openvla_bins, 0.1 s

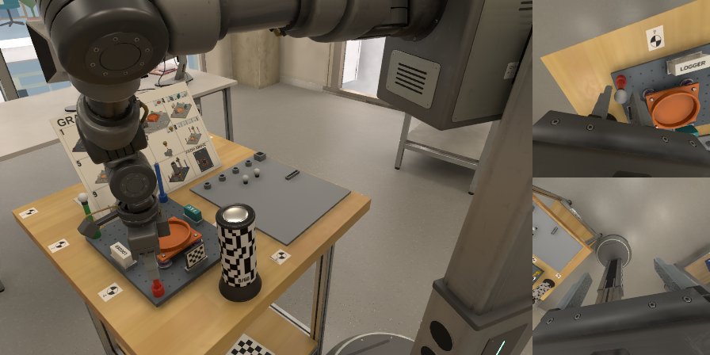R 501 -429 895, 1 85 53, 94 -18 28, 110. L -221 172 691, 1 85 52, -32 -50 81, 33. Base. Camera 601, -1 -85 -53

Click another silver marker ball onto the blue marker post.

128 128 128 128 128 128 255 128 122 125 128 128 128 76 128 128 128
